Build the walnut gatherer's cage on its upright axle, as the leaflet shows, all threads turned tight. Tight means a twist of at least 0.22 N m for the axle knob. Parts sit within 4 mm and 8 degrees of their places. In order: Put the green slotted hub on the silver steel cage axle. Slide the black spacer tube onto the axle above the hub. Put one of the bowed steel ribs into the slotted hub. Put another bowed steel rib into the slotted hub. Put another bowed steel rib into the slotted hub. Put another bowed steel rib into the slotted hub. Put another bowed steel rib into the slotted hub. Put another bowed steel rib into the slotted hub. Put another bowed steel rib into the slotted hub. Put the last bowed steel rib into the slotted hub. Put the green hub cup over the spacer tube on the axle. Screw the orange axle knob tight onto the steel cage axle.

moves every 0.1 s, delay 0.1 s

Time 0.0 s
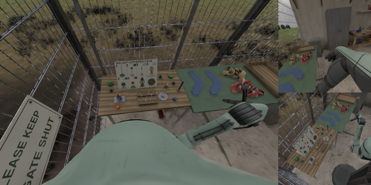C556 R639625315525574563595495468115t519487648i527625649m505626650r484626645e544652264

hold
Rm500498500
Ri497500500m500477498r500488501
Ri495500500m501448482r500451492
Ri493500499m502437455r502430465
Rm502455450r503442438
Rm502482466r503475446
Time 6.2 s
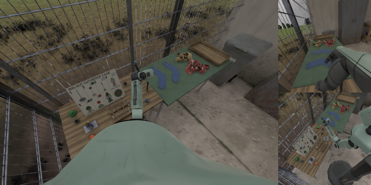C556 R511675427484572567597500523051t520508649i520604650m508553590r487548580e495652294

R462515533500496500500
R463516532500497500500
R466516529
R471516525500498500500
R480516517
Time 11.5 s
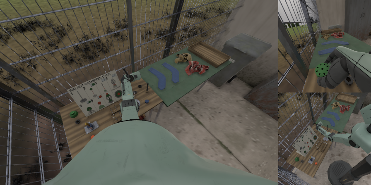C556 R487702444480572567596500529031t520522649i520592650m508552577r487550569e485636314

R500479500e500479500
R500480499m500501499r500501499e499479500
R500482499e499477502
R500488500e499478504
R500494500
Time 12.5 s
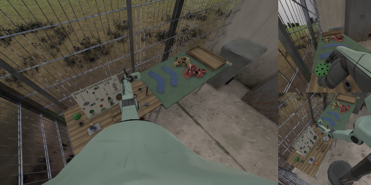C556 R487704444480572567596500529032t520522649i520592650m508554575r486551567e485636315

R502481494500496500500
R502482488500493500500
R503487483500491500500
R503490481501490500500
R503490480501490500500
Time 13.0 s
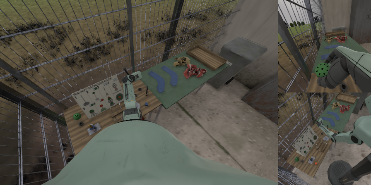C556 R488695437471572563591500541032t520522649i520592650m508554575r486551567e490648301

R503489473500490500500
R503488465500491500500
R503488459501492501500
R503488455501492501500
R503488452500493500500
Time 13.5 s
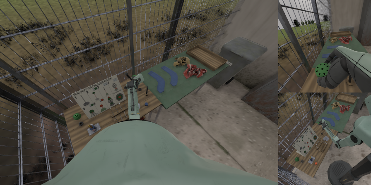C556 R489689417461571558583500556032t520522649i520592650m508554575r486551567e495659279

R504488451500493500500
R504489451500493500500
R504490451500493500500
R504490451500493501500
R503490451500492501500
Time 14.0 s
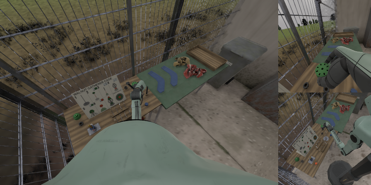C556 R491682389454571553575500566032t520522649i520592650m508554575r486551567e498665253

R504493453500490500500
R504499458499487500500
R504505468499487501500
R503510482500491501500
R501511492500495500500
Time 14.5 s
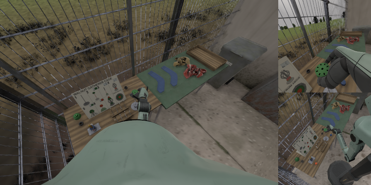C556 R492682369444571543560500580032t520522649i520592650m508554575r486551567e496665236

R500507498
hold
hold
hold
hold
R500501500500500501500
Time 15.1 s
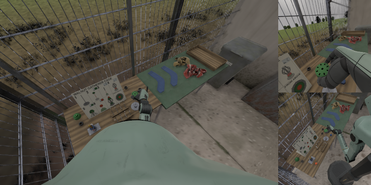C556 R492684368443571542559500581032t520522649i520592650m508554575r486551567e496665235

R500504499501500502500
R501505499501500503500
R501503500
R500503500
R500504500
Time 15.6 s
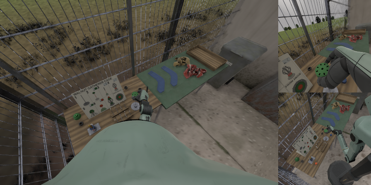C556 R492686368441569542559501581032t520522649i520592650m508554575r486551567e496664234

R500505500
R500506500
R500506500
hold
hold
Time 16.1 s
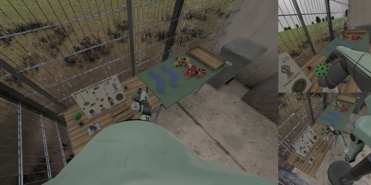C556 R492688368441569542559501581032t521522649i520592650m508554575r486551567e496664233

hold
R500505500499500498500
R500511500499500497500
R500520500499500498500
R500530500
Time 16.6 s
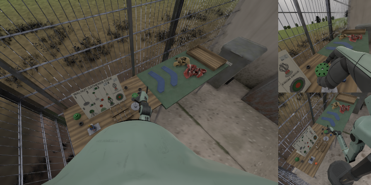C556 R492694368443571541559500581032t521522649i520592650m508554575r486551567e496664234

R500541499
R500549499
R501552500
R501551499
R500545499
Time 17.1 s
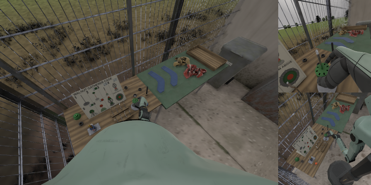C556 R492719368443571541559501581032t521522649i520592650m508554575r486551567e496665235

R500537499
R501526499
R501516499
R501508499
hold
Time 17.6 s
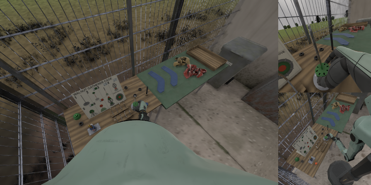C556 R492732368443571541559500581032t521522649i520592650m508554575r486551567e497665238

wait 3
Rt500513498i501486498
R500500500t499500500i500499500
Rt500499500i500501500
hold
Rt501500500i500501500
Rt500499500i500501500
R501499499t500495500i500505500m500500501r500500501
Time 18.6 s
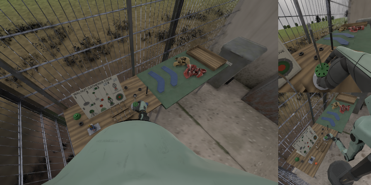C556 R492733368443571541559500581036t521519649i520595650m508554575r486551567e497665239

R503497498t499493500i500506500m500499506r500498506
R506493496t499495500i500504500m500499507r500497508
R508489494t499498500i500499500m500500507r500497508
R511485492i500498500m500500507r500499506
R512483491i500499500m500499506r500500504
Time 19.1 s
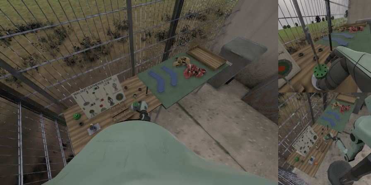C556 R495729366443571541559500581044t520513649i520599650m508553584r487548576e496665235

R511487492m500499504
R507491495m500500502
R503496498r500500501
R501499499m500500501
R500500500
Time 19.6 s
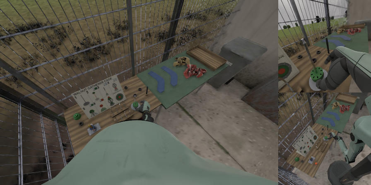C556 R499724363443571541559500581043t520513649i520599650m508553589r487548580e494664232

hold
R501499501t500502500i500498500
R508497508t500505500i500495500
R516494518t500509500i500492500
R524491528500502500500t500511500i500490500
R530489535499505499500t499511500i500489500
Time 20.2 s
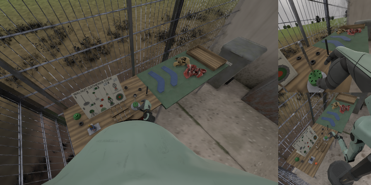C556 R504722368443571542559500581033t520520649i520592650m508552590r487548580e496665240

R532487539499510499500t499510500i500489500
R530487540499514499500t500504500i500495500
R523488538499516498500t500503500i500496500
R518490537499517498500t501502499i501496499
R513494538500515499500t501509498i502489498m500500498r500500498
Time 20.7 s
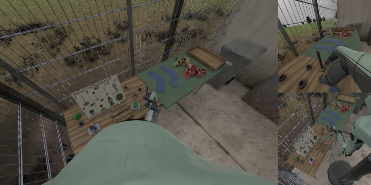C556 R519715390455573552576501565017t519530649i520581650m508552590r487548580e501664258

R508499539500512499500t500502500i500499500m500501500r500501500
R502505534500509499500t500504499i500497499m500500499r500500499
R496510522t500497501i499505501m500500501r500500501
R494510511
hold
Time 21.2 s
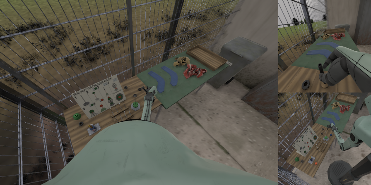C556 R522718406464573558585501552011t520534648i521577650m508553589r487548579e503661272

hold
hold
hold
hold
Rt499504500i500497500
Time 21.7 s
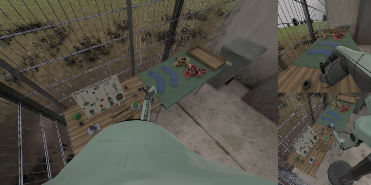C556 R522718407464573558585500552014t520533649i521579650m508553589r487548580e503661273

R500501499t499506500i500495500
Rt500506500
R500501500t500505500i500495500
Rt500504500i500495500
R499498500t500504500i501495500
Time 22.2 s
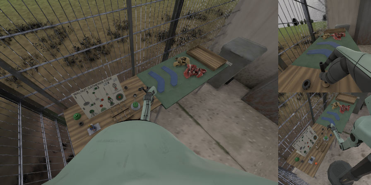C556 R522718407464573558585500552004t519540649i521573650m508553589r487548580e503661273

R499489500t500501500i500499500
R500478500t501505498i501495498m500500499r500500499
R500469499t501510497i501490497m500500496r500500496
R498464497t501513496i502488496
R492460491500502500500m500500496r500500496
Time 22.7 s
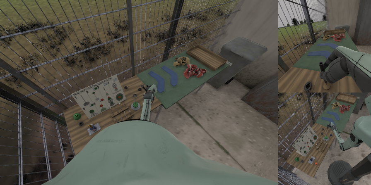C556 R522708407464573558585500552001t519541648i521571650m508553587r487548577e502662270

R486459482500503500500i502488496m500500496r500500497
R481459476500503500500m500500496r500500497
R478460474500504500500t502513496m500500496r500501497
R477462473500507500500
R476463472500509500500m500500496r500501497
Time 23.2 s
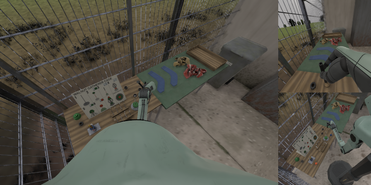C556 R513685396469573561589500546001t519542648i521570650m508553581r487549572e499664259

R474465471500513501500
R473467470499516501500m500500497r500501497
R472469469499519500500m500501498
R471472470499521500500
R472478472500521501500m500501499r500501499
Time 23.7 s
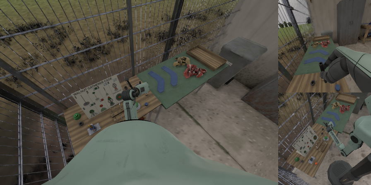C556 R499666379489573567599500517001t519542648i521570650m508554576r486551568e494664257

R475485475500519501500
R482497482499514500500
R489507490499509500500
R495507496
Rt502510497i501490497
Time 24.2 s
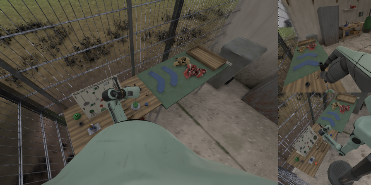C556 R490663368507573568599501490001t519542648i521570650m508554576r486551567e490663261

R500501500t502506498i501494498
Rt502505499i501495499m500499501r500500501
hold
Rm500499502r500499502
hold
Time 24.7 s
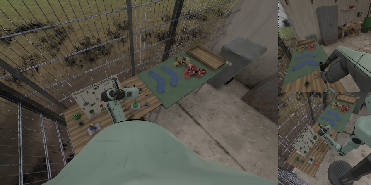C556 R490663368506573568599501490002t520541649i522571650m508553577r486551568e490663261

hold
R500501500
R501503499
R501505499
R501505499
R500505499
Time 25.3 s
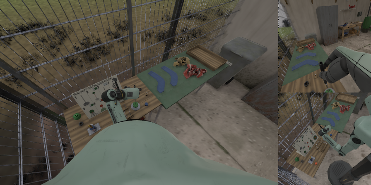C556 R490665368506573568599501490001t520541649i522571651m508553578r486550569e490664260

R500504499
R500505500
R500506500
R500505500
R500504500
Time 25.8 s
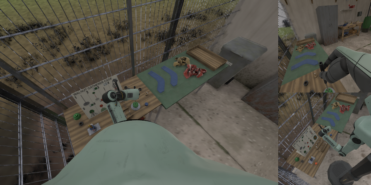C556 R490668368506573568599501490001t520541649i522571651m508553578r486550569e491664259

hold
hold
hold
R501501499500501499500
R503504499501501498500
R502506499
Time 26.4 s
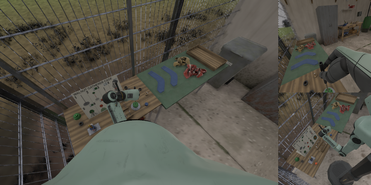C556 R491669368508573568599500489001t520541649i522571651m508553578r486550569e491664258

R501508499
R499511500
R498514500
R498518500
R498522500
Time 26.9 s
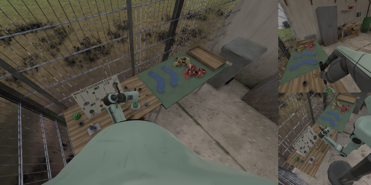C556 R490675367508573568599499489001t521541649i522571651m508553578r486550569e492664256

R499525500
R500528500
R500537500
R500545500
R500543500t500506498i501493498
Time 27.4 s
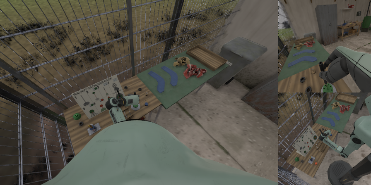C556 R490693368508572568599499489002t521541649i522571650m508553578r486550569e494665253

R500534499t500508498i501492498
R500524499t500509497i501491497m500501499r500501499
R500515500t500510497i501490496
R500507500t501511497i502489496m500501498r500501498
Rt501507498i501493498
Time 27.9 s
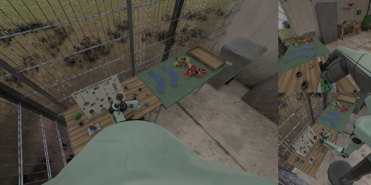C556 R490707367508572568599499489001t520542648i521570650m508554577r486551569e494665252

Rt501505499i501495499m500499500r499500500
Rm500499501r500499501
Rm500499502r500499502
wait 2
Rt500503499i500497499
R500501500t500500499i500499500m500500499r500500499
Rt500499500i500501500
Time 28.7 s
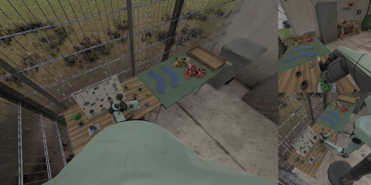C556 R490707367508572568599499489002t520541649i521571650m508553578r486551569e494665252

hold
Rt500499500i500501500
Rt500499500i500502500
R500499499t500496500i499505500
R499498496m500500502r500499502
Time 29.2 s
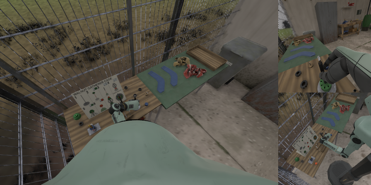C556 R490708367508573568599499489005t520539649i522573650m508553577r486551569e494665252

R499495488m500497505r500499506
R498492482499498499500m500499508r500498507
R496487482497491497500r500499507
R493482485495483494500i500499500m500500504r500499505
R492479491492477491500m500500503
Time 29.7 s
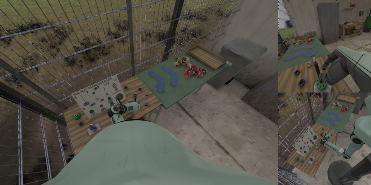C556 R488703360504575566600496499009t520536649i521577651m508552585r486548577e499665243

R492479496491473490500r500500502
R492480500491472490500m499501502
R492480502492474491500m499501502
R492481504492475491500
R492482505492476491500
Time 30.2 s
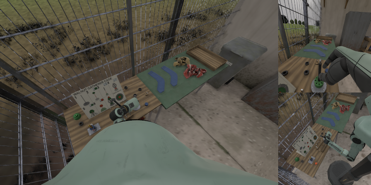C556 R483692358489585551586482548009t520536649i521576651m508552588r486548580e503664235

R492484506493476492500m500500501
R494487505493476492500
R496490504493477491500
R497492504492477491500
R497494504492476492500
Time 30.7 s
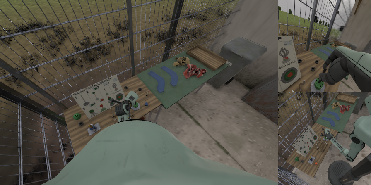C556 R479685360485594531552481583009t520536649i521576651m508552589r486548580e500665238

R497494504492475491500
R497495503491474490500
R497496503491474491500
R498497503492475491500
R498497503492476492500
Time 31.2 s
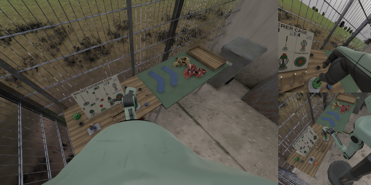C556 R478682361492599509504491600009t520536649i521576651m508552589r486548580e497665250

R499498502494482494500
R499499501496488496500
R500500499498494498500
hold
hold
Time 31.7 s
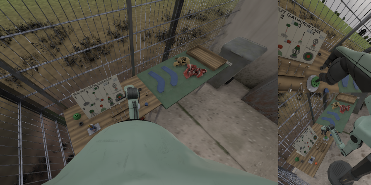C556 R478682361500600500479500598009t520536649i521576651m508552589r486548580e497664256

hold
hold
R500502499500494500500
R500504498500486501500
R501506496501479502500
